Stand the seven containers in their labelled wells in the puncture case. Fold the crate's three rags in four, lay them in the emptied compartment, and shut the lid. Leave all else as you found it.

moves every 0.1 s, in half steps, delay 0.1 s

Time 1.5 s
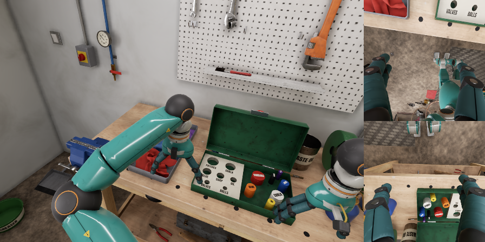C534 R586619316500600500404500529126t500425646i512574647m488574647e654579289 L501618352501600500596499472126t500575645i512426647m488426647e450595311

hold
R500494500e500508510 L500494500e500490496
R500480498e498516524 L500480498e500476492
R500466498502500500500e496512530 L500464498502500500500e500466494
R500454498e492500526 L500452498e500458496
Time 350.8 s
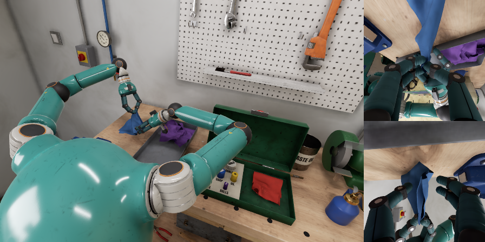C534 R454646453427562530462499408046t500468645i512531647m488531647e556605389 L444627461533586461576500565000t500506643i512494645m488495645e366599443

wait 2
R500502502t500505500i500495500m500495500
R500504506t500509500i500491500m500491500
Rt500512500i500488500m500488500
Rt500512500i500488500m500488500
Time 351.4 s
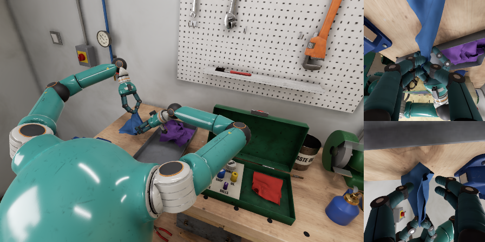C534 R454646454427562530462499408038t500472645i512527647m488527647e555606390 L444627461533586462576500565000t500506643i512494645m488495645e366599443

Rt500503499i500498499m500498499
Rt500509497i500492498m500493498
Rt500501500i500499500m500499500
Rt500509498i500493499m500493499
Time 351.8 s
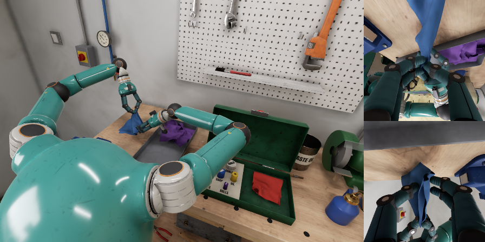C534 R454647454427562530462499408019t500482644i512518646m488518646e555606390 L444627461533586461576500565000t500506643i512494645m488495645e366599443

Rt500513494i500489496m500489496
Rt500500501i500499500m500500501
Rt500503499i500496499m500497499
Rt500508497i500493498m500493498
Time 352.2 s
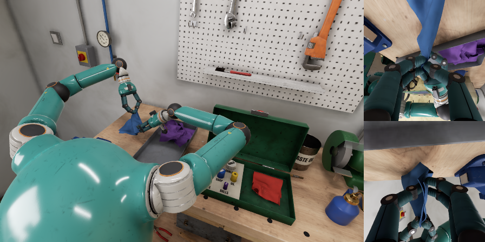C534 R454647454427562530462499408001t500492642i512510644m488510644e555606390 L444627461533586461576500565000t500506643i512494645m488495645e366599443

Rt500515493i500488495m500487495
Rt500513494i500489496
Rt500513494m500490496
Ri500489496
Rt500513493i500488495m500489496
hold
Rt500514493
R500496500 L498496500500498500500
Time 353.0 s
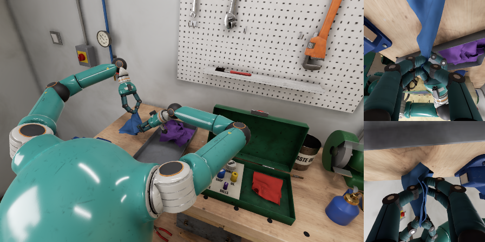C534 R454646454427562530462499408000t500493642i512508645m488508645e555606390 L444627461533586461576500565000t500506643i512494645m488495645e366599443

R502490500500502496500i500488495m500489495 L496494500502496500500
R502480498500504490500 L494488500502492498500
R500472498498504484500m500488495 L492482500504488496500
R500462498498504480500 L486476502504484494500
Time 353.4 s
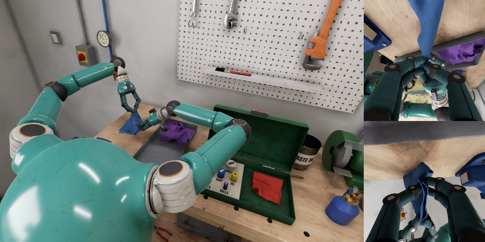C534 R454643454431565531460501408000t500493643i512508645m488508645e555603390 L443625461535586464573498568000t500506643i512494645m488495645e364598442

R500454498498504476500e476432512 L484472502506482494500
R500450498498504472500t500514493i500488495 L484468500506480494500
R500450498498506472500 L484466498506480494500
R500450496500506476500 L488468498506480494500
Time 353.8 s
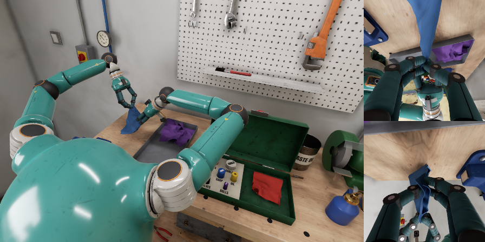C534 R454633453445577532458507410000t500494643i512508645m488507645e550589393 L440619462544586474563492578000t500506643i512494645m488495645e357596440

R502450496500504478500i500487494 L490472498504482494500
R502450496498504478500t500515492 L492474496504484494500
R500450496498504478500 L492474496504484496500
R500450496500504478500m500488494e464446500 L492472496506484496500
